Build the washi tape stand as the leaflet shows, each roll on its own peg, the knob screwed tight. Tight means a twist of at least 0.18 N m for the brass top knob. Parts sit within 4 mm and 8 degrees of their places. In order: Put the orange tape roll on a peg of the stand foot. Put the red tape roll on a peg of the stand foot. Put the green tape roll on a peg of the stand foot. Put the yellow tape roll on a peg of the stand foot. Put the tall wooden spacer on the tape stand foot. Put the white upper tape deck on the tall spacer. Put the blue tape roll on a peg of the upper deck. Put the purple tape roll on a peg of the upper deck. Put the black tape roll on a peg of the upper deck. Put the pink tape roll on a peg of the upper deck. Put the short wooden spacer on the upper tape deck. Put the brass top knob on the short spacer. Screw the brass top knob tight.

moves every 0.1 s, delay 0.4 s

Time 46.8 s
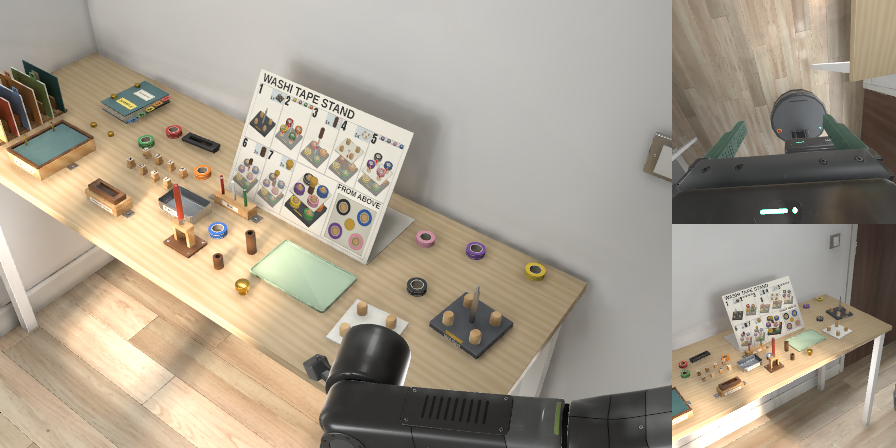C541 R508716371500600500569500572110e583622331

hold
B501501499
B503503497
R500500500 B506507493
B509511490
B511514486
B514517483
B517520480
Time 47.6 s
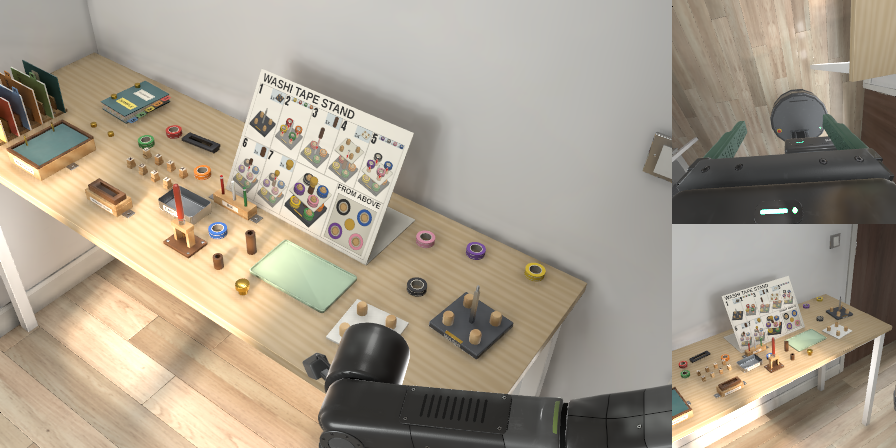C541 R507716372500600500570500572110e583622331

B521524477
B523527473
B526529470
B528532468
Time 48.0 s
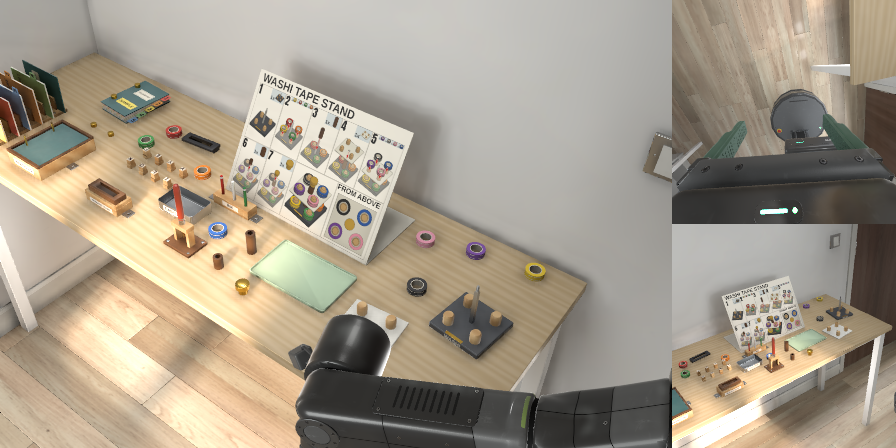C541 R502716375500600500573500569110e576622331

B530535465
B533538462
B536540459
B538542457
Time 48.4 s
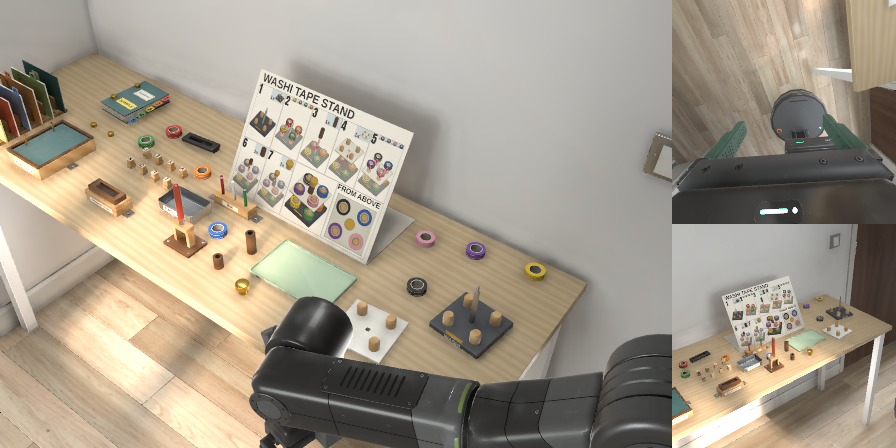C541 R491716382500600500578500562110e562622332

B539544455
B541546453
B543548451
B545550449
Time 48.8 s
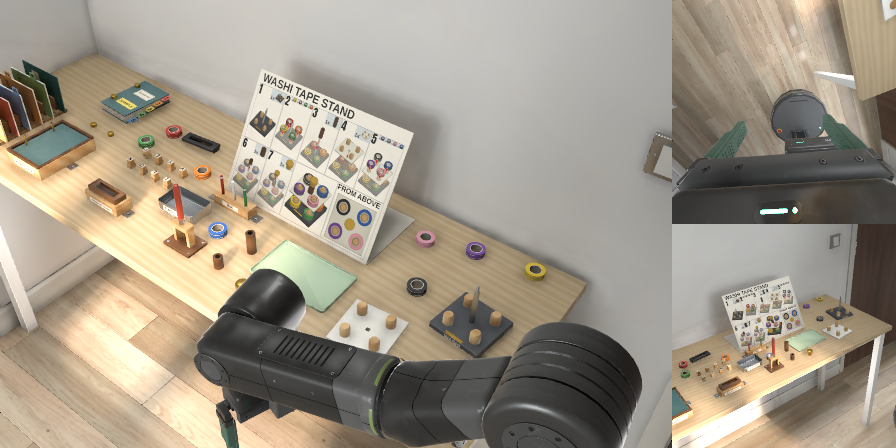C541 R477716394500600500585500553110e543622335

B547551448
B548552446
B549553445
B549554444
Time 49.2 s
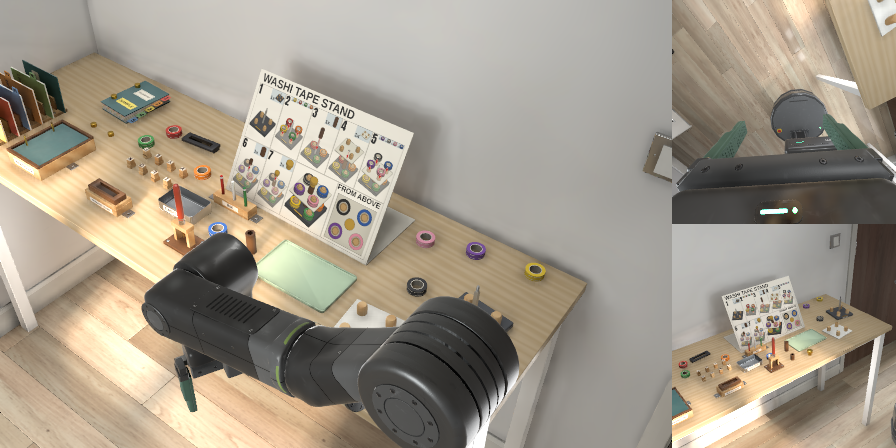C541 R462716409500600500592500540110e519622342

B550555443
B551556443
B551556443
B551556442
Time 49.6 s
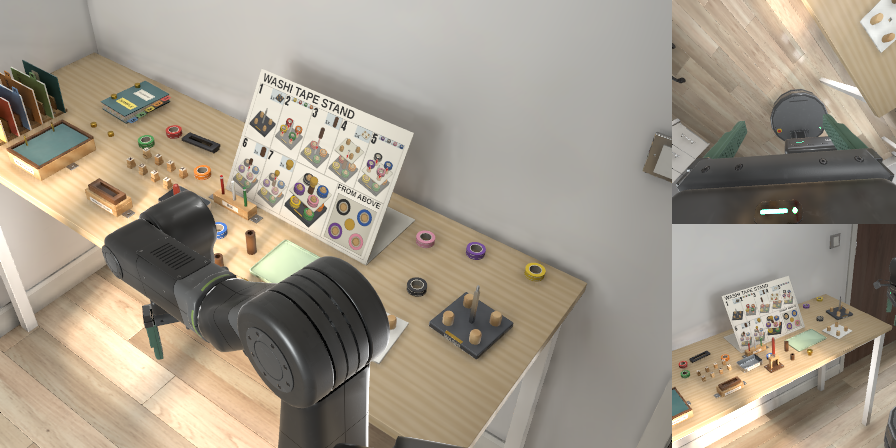C541 R448716430500600500597500525110e494622354

B551556442
B551556442
B551556443
B550555444
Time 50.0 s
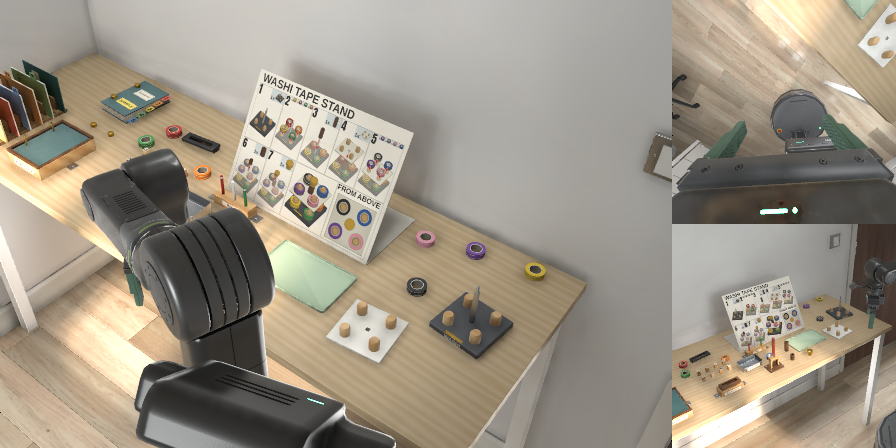C541 R437716454500600500600500507110e469622372

B549554445
B548553445
B547552446
B546550448
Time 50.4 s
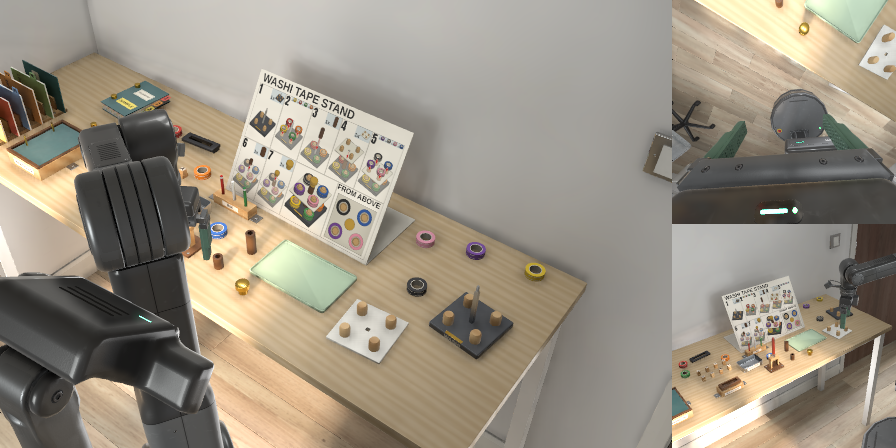C541 R431716480500600500600500490110e448622393

B545549450
B543547452
B540546454
B538544456
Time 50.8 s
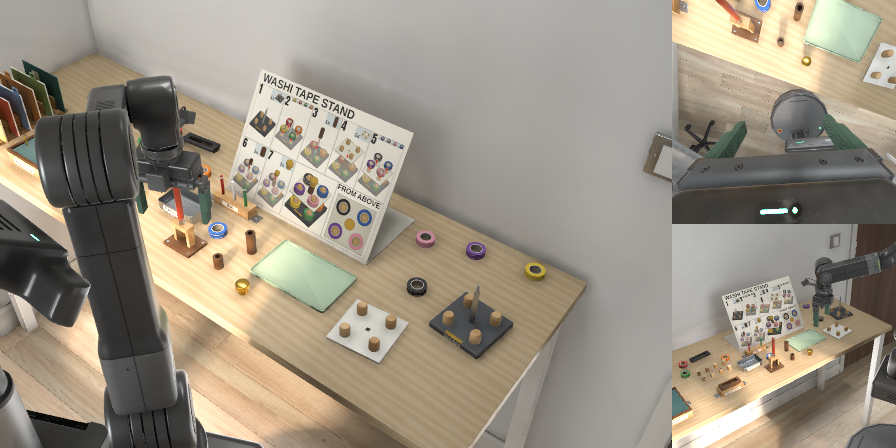C541 R429716505500600500597500474110e431622416

B537541458
B535538460
B532536463
B529534466
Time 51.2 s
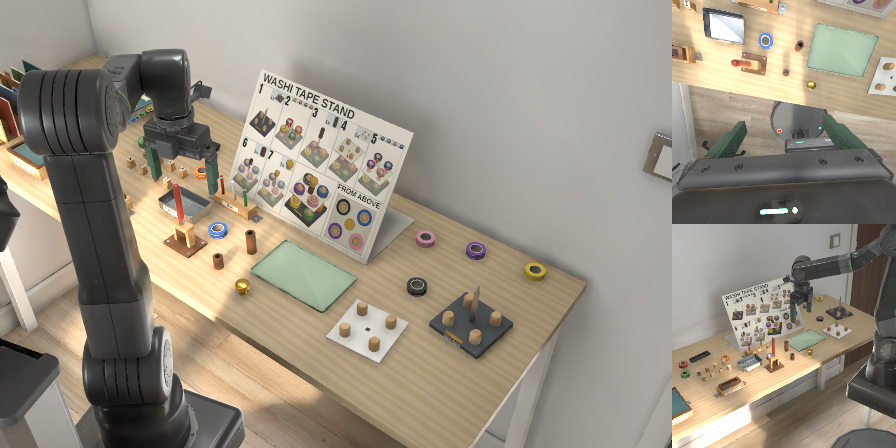C541 R430716527500600500592500460110e420622439

B527532469
B525529471
B522525474
B519522478
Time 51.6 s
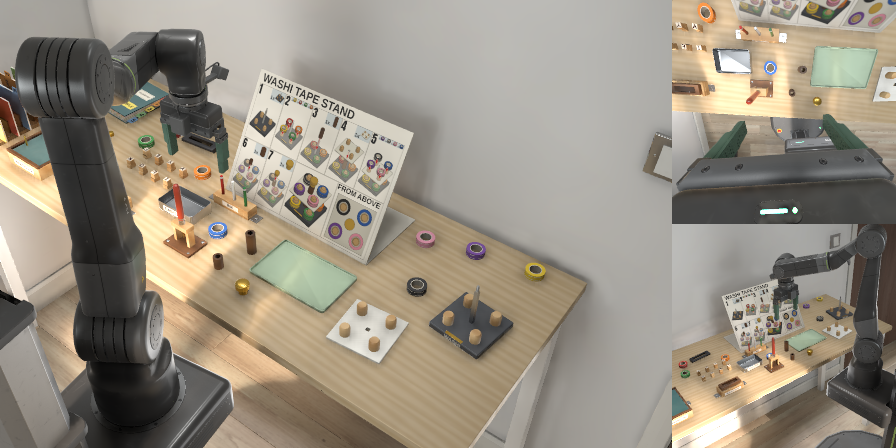C541 R434716544500600500587500450110e413622459

B516519482
B513516484
B510512487
B508509491
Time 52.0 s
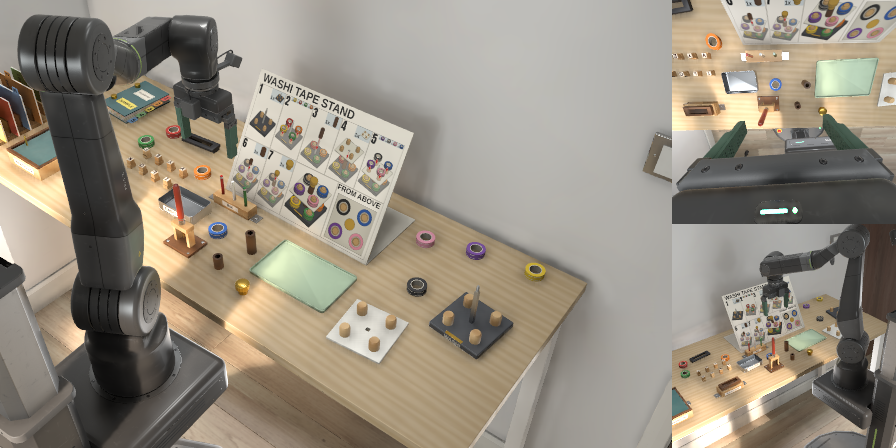C541 R438716557500600500582500443110e410622474

B505506495
hold
hold
hold
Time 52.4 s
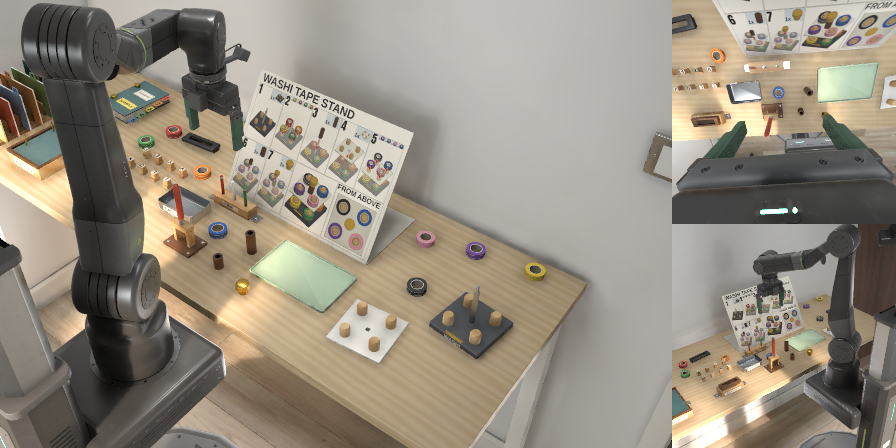C541 R440716563500600500579500439110e409622483

hold
hold
hold
hold
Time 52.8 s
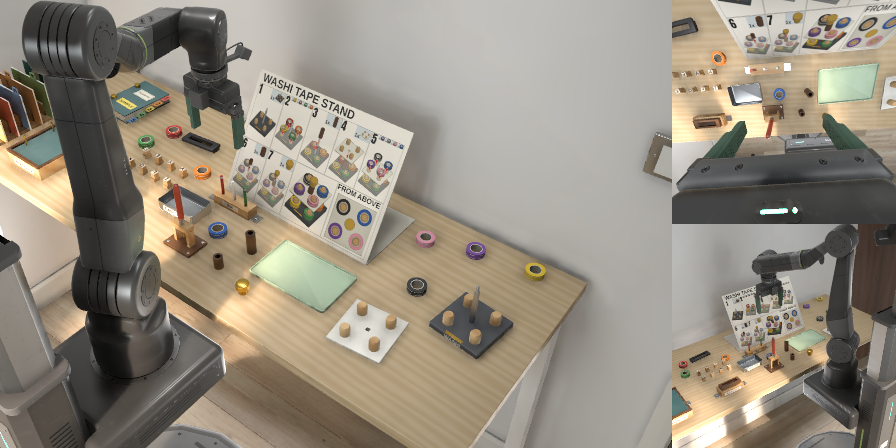C541 R441716564500600500579500439110e408622484

hold
R496508511500503500494
R490518523500506500484
R485528536500508500500
R483534543500510500485
R481538548500511500500
R480538548501512500490
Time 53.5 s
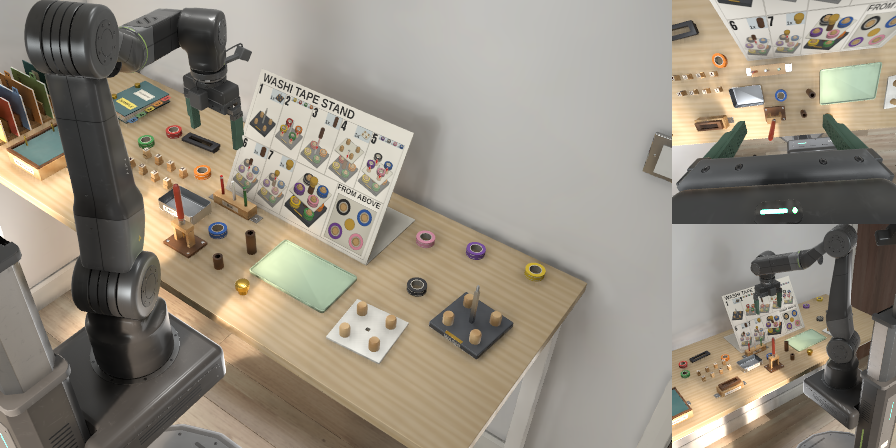C541 R439718567500600500577500436109e409622486

R480537548501512500500
R481537548501512500489
R481538548501512500500
R481538546501511500494
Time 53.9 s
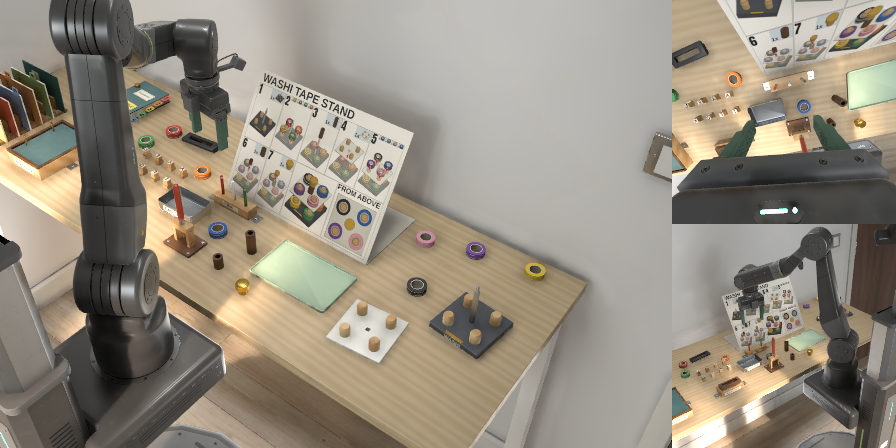C541 R432733586500600499567499426074e409626507

R484540539501509500500
R488542529501507501500
R494539516501504501500
R498531505
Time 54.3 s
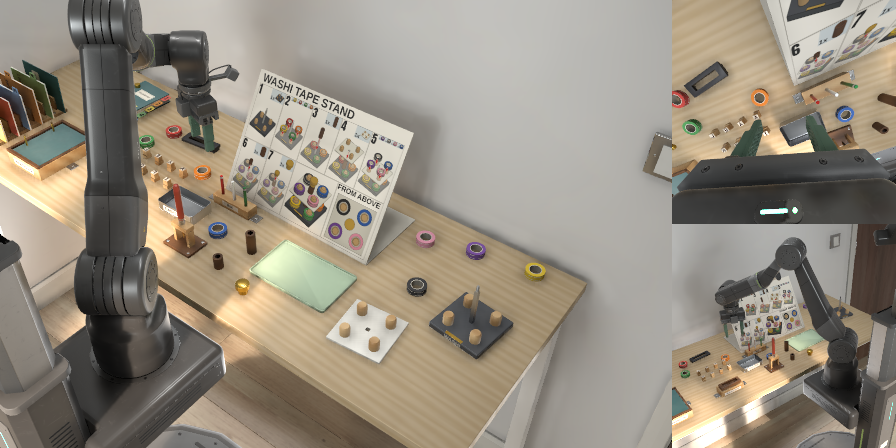C541 R424749606500600499553499415056e407636530

R500517500
hold
hold
hold
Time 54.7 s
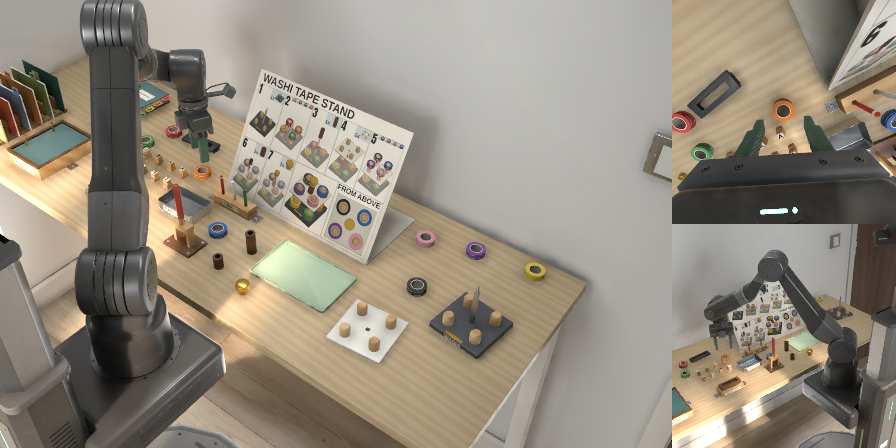C541 R419767617500600499545499411056e405649546

hold
hold
R500498498
hold
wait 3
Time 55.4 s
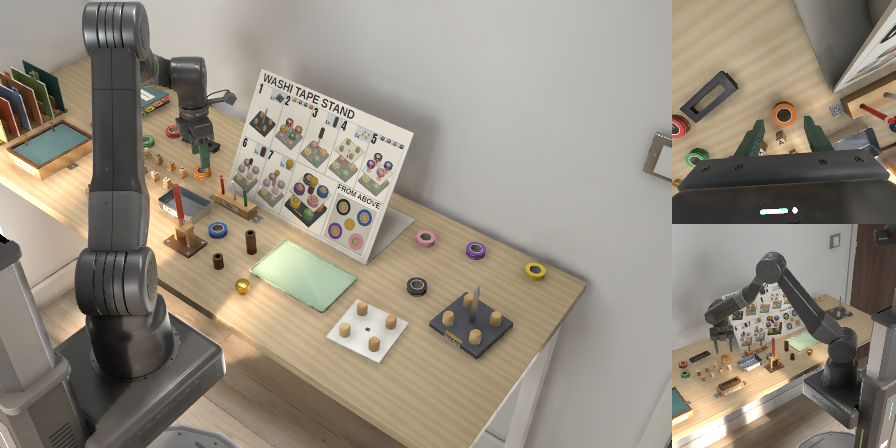C541 R419770618500600500545500411056e405651549

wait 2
R500510499
R500521499
R500526499
R501522499
R501513498
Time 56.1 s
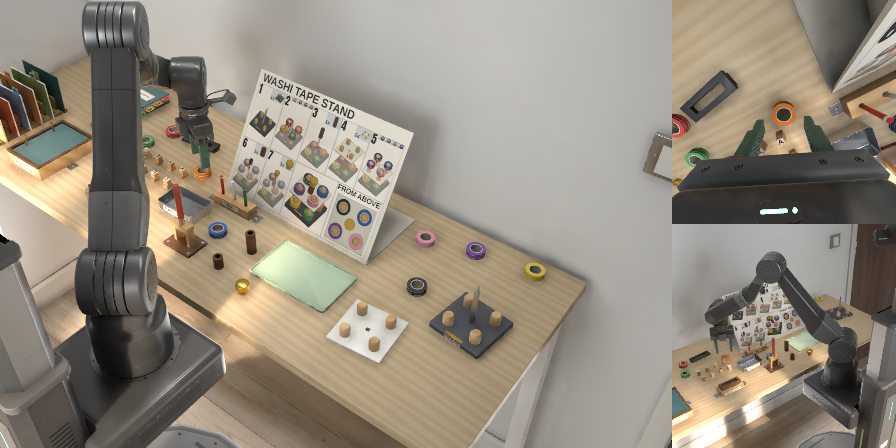C541 R419770617500600500545500411056e405650548

hold
hold
R500498499501501500480
hold
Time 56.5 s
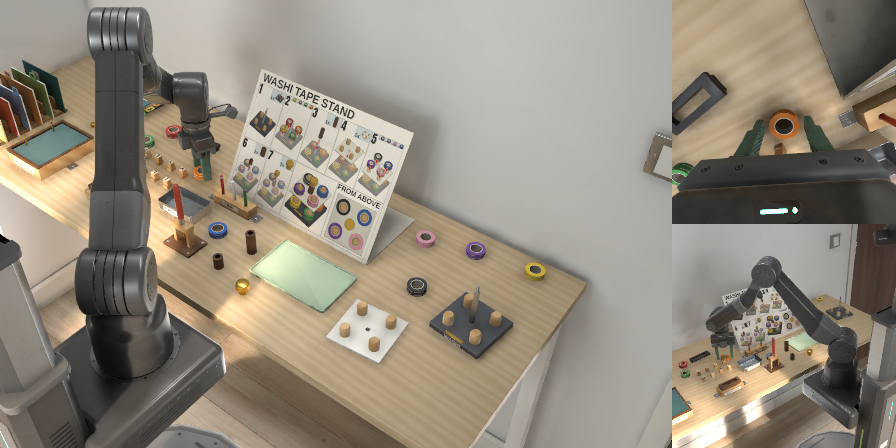C541 R419780617500600500545500411056e405655553

R500499499500500500500
hold
hold
hold
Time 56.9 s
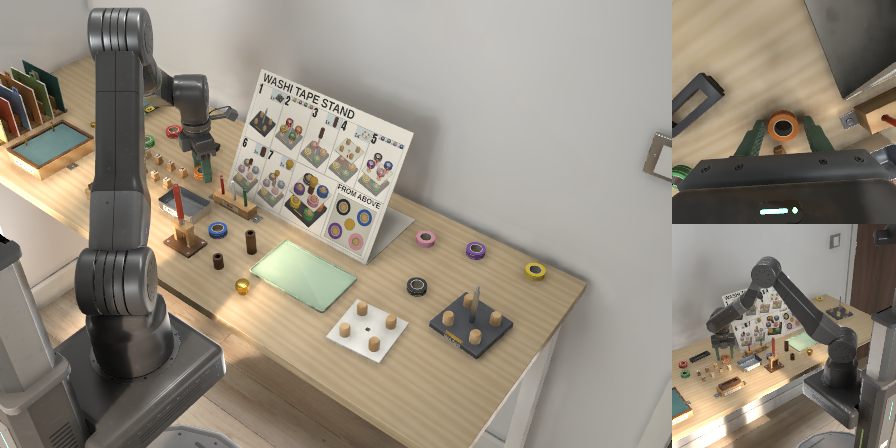C541 R419781617500600500544500410056e405656554

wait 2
R500484499
R501467498
R505454494
R512451490
R523455482
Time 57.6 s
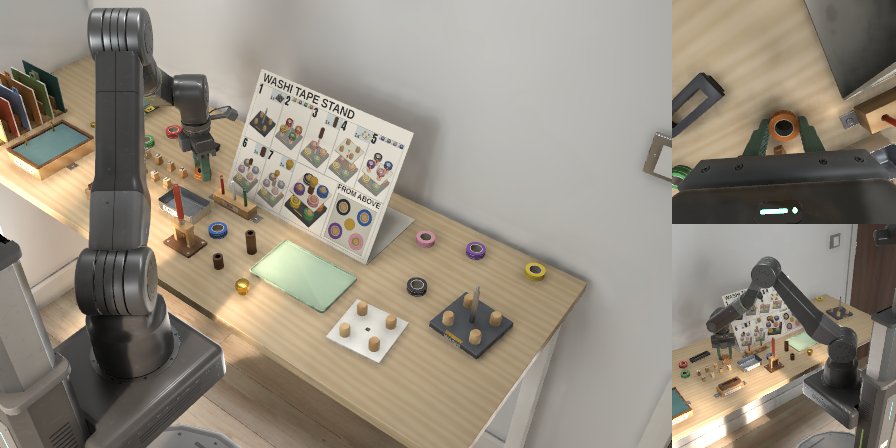C541 R419781617500600500545500411041e405656554

R533463474
R542474467
R547485463
R549492461
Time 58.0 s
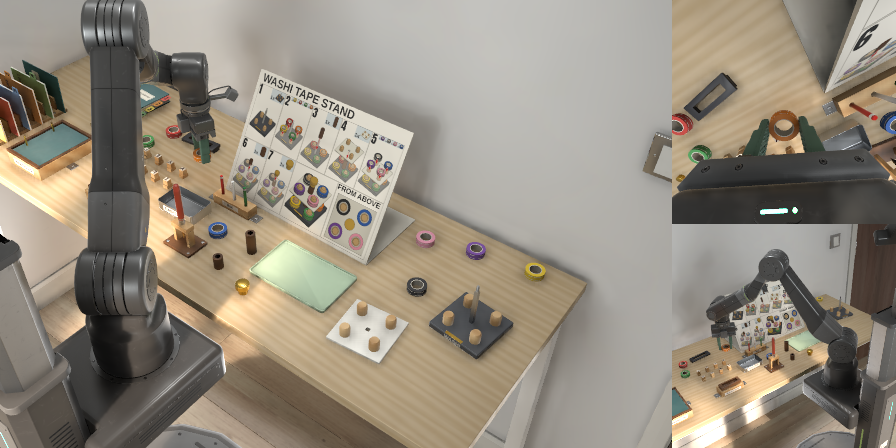C541 R422763615500600500545500411041e406647544

R550494461
R550495461500500499500
R550496461
R550496460
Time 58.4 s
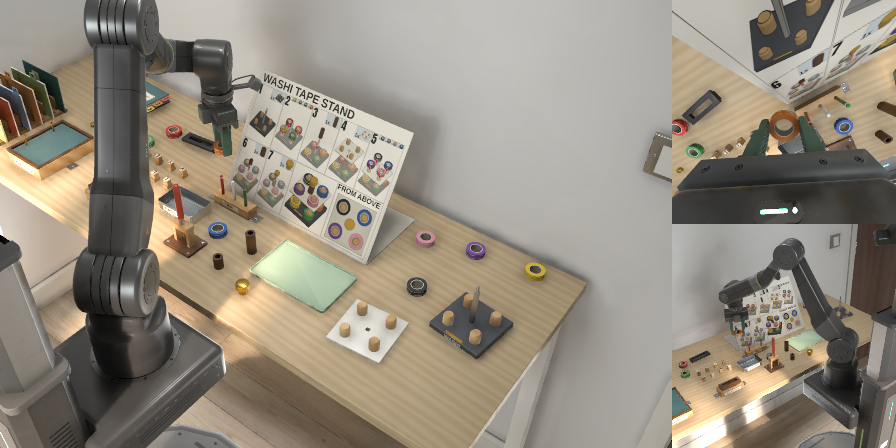C541 R439752602499600500545501411041e414638532

R550496461
R550495461
R550495461
R550495461
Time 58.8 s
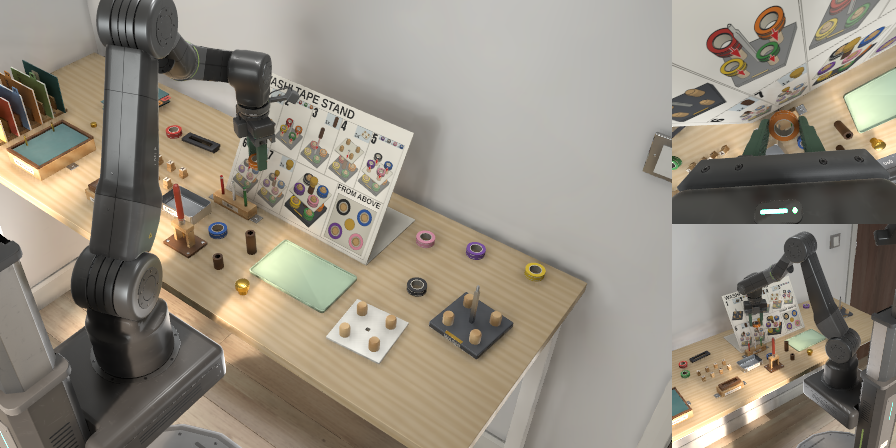C541 R460750586500600501545501411041e422634523

R550495461
R550496461
R549496462
R549495462
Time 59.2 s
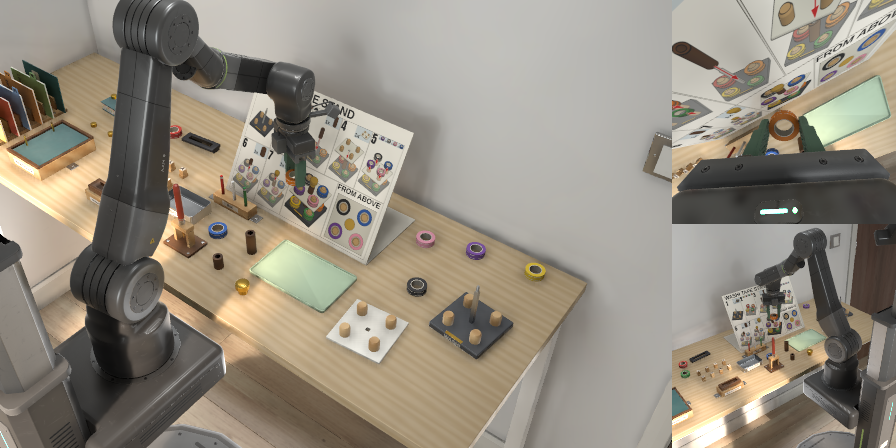C541 R482748569500600501545501411041e431633516

R549495461
R550495461
R550496462
R549495462
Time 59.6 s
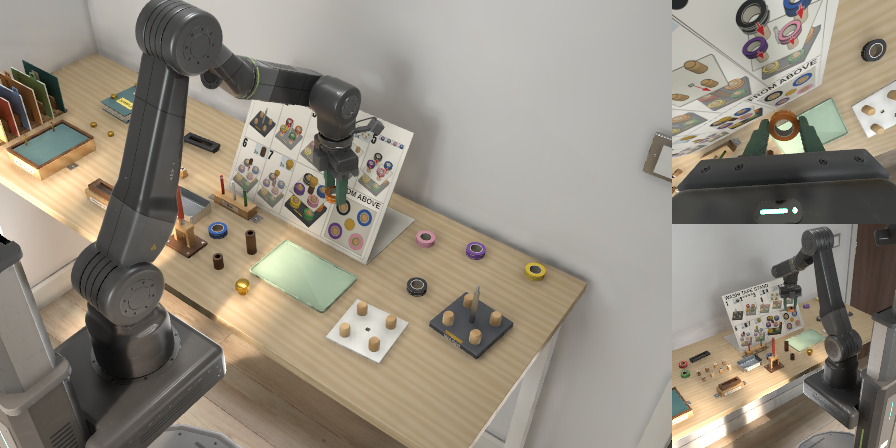C541 R503747552500600501545501411041e441633510

R548495461
R549495461
R549496462
R549496462
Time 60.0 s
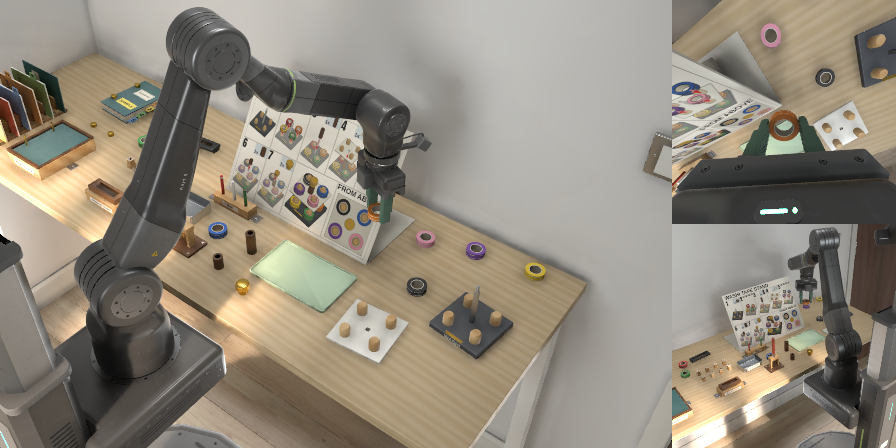C541 R525745536500600501545501411041e452637506

R549495462
R548498462
R547503463
R542514467
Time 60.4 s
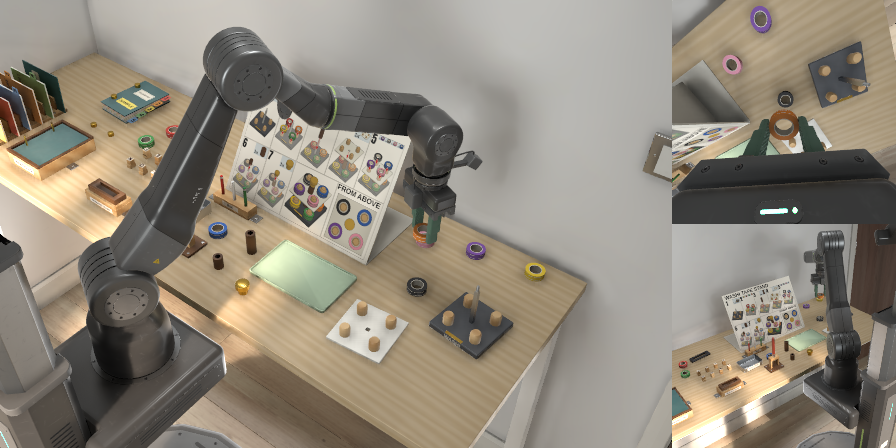C541 R546743519499600501545501411040e466643501

R535526473
R523537482
R513542489
R505540495
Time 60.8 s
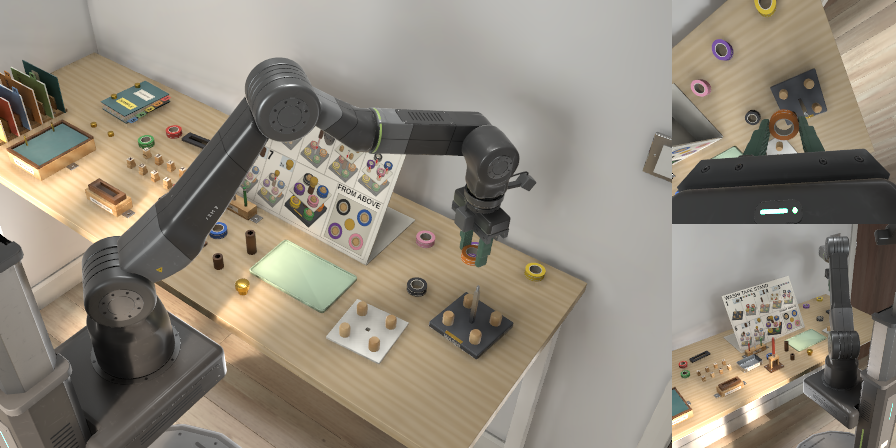C541 R568743502499600500545501411040e481653495

R501533498
R499519500
hold
hold
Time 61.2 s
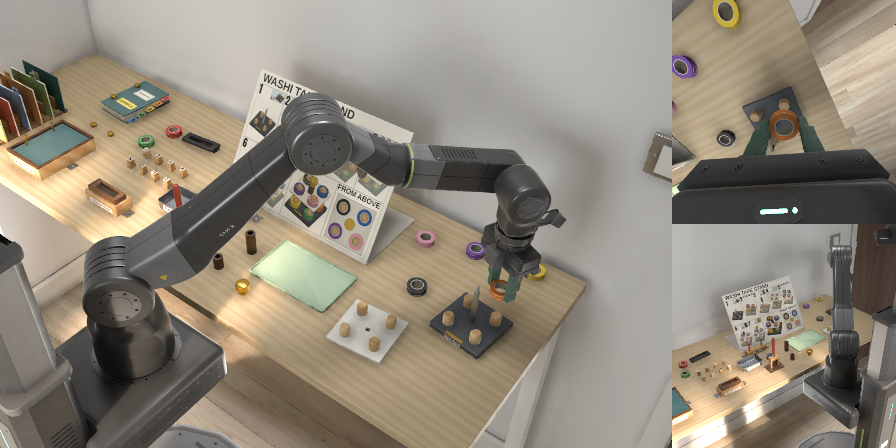C541 R579758493500600500545501411040e492666492

hold
hold
hold
R498499500
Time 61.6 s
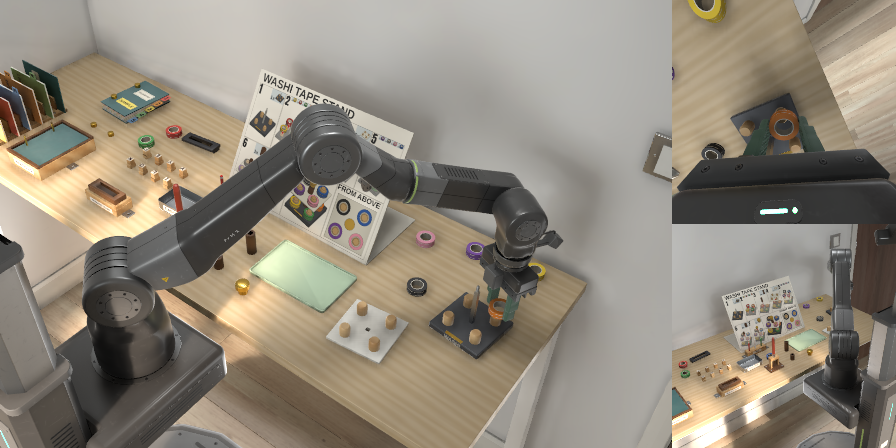C541 R580767493500600500545500411040e495670492

R497499501
hold
R499498500
hold
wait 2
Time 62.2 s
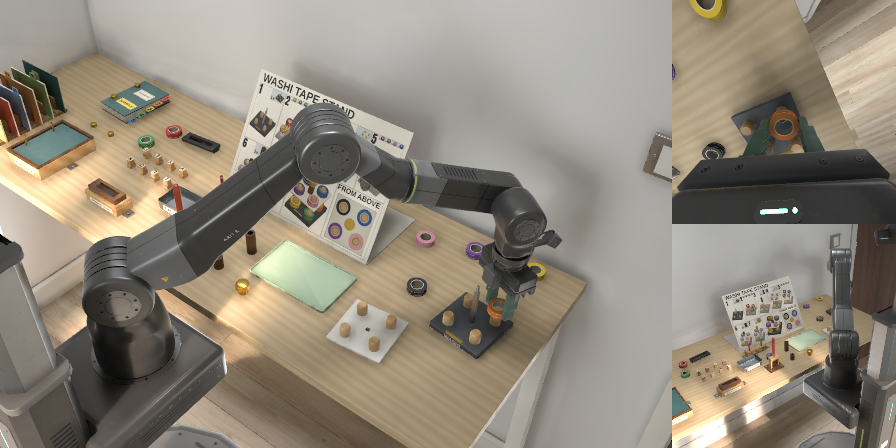C541 R579767493500600500545500411040e495670493

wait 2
R499505501
R499511503
R499514503
R499514501
R499515499
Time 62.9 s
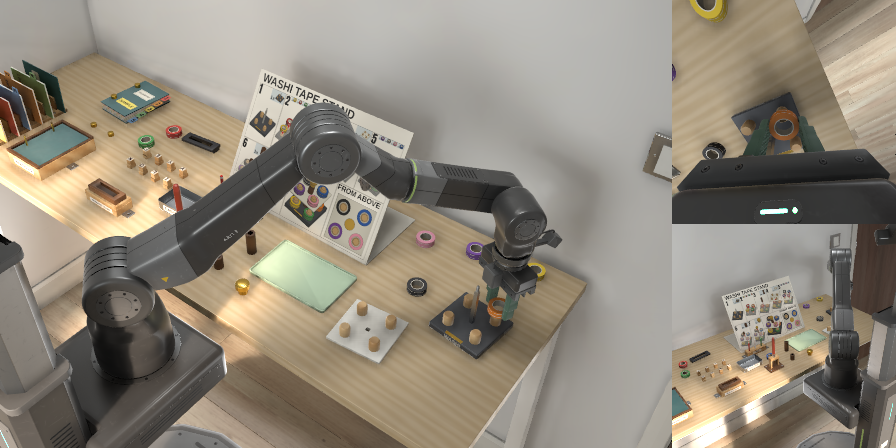C541 R579767493500600500545500411040e495670493

R499513499
R499508500
hold
hold
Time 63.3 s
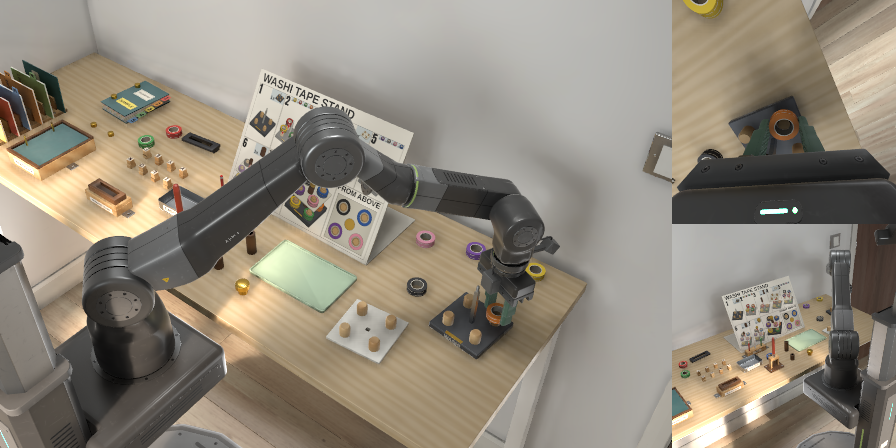C541 R580773494500600500545500411040e496672493

R499499500
hold
hold
hold
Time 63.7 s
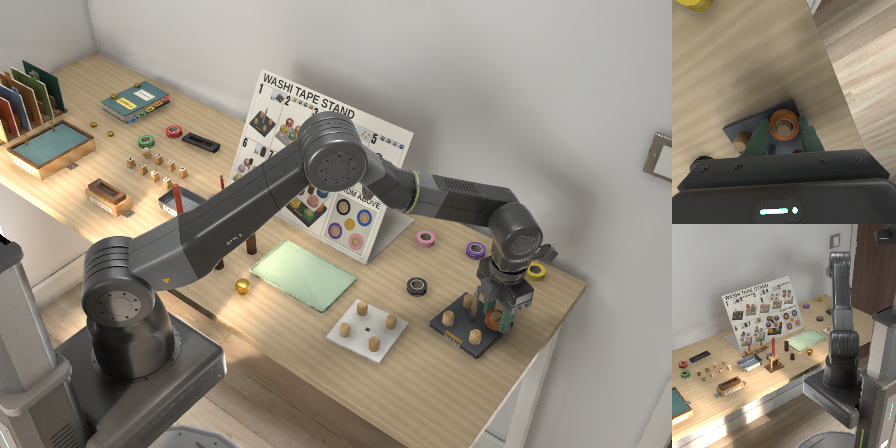C541 R580777494500600500545500411040e498674494

R499499500500500500512
hold
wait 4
R498493500
R498478500
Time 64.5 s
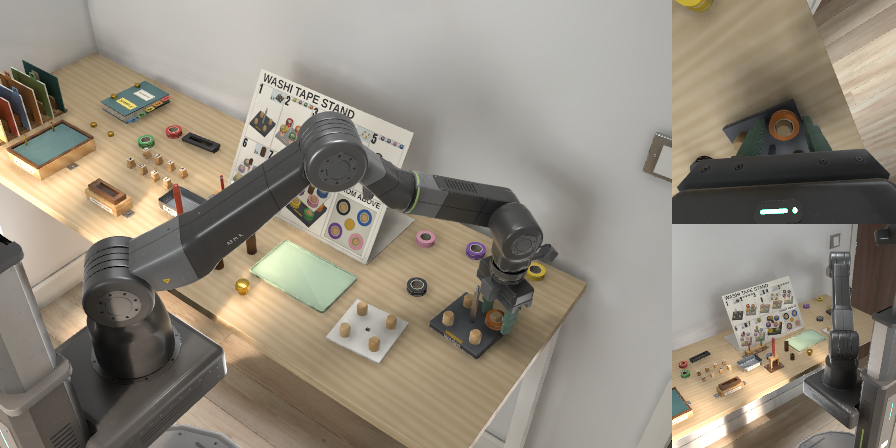C541 R580777494500600500545500411052e498674494

R498463500
R498451501
R493448504
R484449510500498500500
R473457517500495500500
